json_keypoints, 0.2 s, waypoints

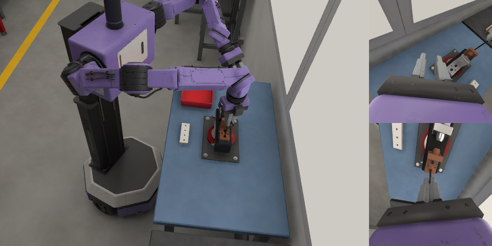R 586 -44 1075, 0 0 -100, 66 75 0, 4. L 537 205 1080, 76 -29 -58, -36 -93 0, 26. Base. Camera 761 -841 1980, -26 59 -76, 87 48 7
{"right": {"points": [585.8, -43.9, 1195.2, 577.8, -53.3, 1075.2, 593.9, -35.0, 1075.2]}, "left": {"points": [446.1, 240.7, 1149.2, 529.2, 184.1, 1079.9, 545.6, 226.7, 1079.8]}, "base": [0.0, 0.0, 0.000]}

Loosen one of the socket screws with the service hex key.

{"right": {"points": [586.6, -44.3, 1184.1, 580.0, -52.0, 1064.1, 593.6, -36.7, 1064.1]}, "left": {"points": [446.0, 240.7, 1149.3, 529.1, 184.0, 1079.9, 545.5, 226.6, 1079.8]}}
